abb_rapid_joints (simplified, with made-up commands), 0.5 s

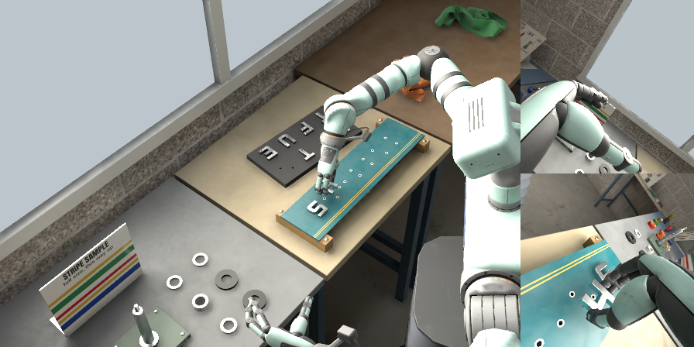R joints 64 84 -59 116 -86 59 127, 443 -226 77, 0 -1 -100, 26 97 -1, 31, tips 12 17 104, 17 61 105, 3 61 105. L joints -7 78 46 120 128 -46 77, 434 330 371, 28 -95 -16, -96 -28 -3, 81, tips 13 10 103, 18 -89 104, 3 -89 105. Torso joints 208. Base. Camera 266 885 1292, 22 -66 -72, -97 -24 -7
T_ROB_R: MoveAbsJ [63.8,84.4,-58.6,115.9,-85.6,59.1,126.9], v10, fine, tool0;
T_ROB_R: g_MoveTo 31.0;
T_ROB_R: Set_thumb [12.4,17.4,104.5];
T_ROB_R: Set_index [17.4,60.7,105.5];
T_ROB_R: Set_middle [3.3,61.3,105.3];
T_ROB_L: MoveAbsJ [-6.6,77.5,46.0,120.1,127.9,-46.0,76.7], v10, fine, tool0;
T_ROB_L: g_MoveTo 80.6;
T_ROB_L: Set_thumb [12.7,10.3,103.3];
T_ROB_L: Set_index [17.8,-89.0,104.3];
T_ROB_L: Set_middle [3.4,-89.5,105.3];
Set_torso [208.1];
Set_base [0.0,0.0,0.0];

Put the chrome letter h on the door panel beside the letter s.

T_ROB_R: MoveAbsJ [61.6,86.9,-59.4,123.9,-97.4,49.5,152.9], v80, fine, tool0;
T_ROB_R: g_MoveTo 16.3;
T_ROB_R: Set_thumb [13.6,33.6,100.7];
T_ROB_R: Set_index [17.7,50.4,103.3];
T_ROB_R: Set_middle [3.5,55.6,103.9];
T_ROB_L: MoveAbsJ [-6.6,77.6,46.0,120.1,127.8,-46.0,76.7], v10, fine, tool0;
Set_base [0.0,0.1,0.0];
